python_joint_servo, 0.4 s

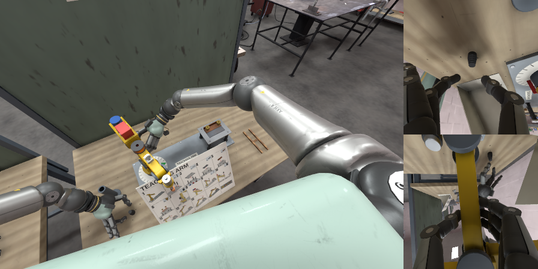R joints 77 8 -111 59 -22 55 -42, 511 158 258, -44 79 -43, -88 -48 2, 28, tips 0 -23 145, 23 22 147, 0 22 147, -23 23 146. L joints 72 66 -125 105 -36 6 -80, 308 293 68, -17 -40 -90, 92 -38 0, 39, tips 0 29 145, 23 -101 131, 0 -27 146, -23 -103 129. Torso joints 931. Base. Camera 123 -19 833, 54 -16 -83, -28 -96 0
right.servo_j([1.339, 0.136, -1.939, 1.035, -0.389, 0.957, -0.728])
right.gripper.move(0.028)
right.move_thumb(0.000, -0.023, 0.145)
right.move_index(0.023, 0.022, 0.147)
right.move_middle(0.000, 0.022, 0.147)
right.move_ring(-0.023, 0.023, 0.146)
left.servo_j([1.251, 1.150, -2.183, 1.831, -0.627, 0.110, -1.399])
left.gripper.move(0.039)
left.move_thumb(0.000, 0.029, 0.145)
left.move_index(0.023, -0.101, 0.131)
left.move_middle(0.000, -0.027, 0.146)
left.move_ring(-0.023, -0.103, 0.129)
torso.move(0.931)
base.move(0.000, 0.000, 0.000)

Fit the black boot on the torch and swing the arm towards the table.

right.servo_j([1.334, 0.130, -1.938, 1.025, -0.386, 0.956, -0.727])
right.gripper.move(0.013)
right.move_thumb(0.000, 0.002, 0.134)
right.move_index(0.023, 0.005, 0.141)
right.move_middle(0.000, 0.004, 0.140)
right.move_ring(-0.023, 0.004, 0.140)
left.servo_j([1.191, 1.147, -2.127, 1.809, -0.633, 0.101, -1.412])
left.move_index(0.023, -0.103, 0.128)
left.move_middle(0.000, -0.027, 0.147)
left.move_ring(-0.023, -0.102, 0.130)
torso.move(0.932)
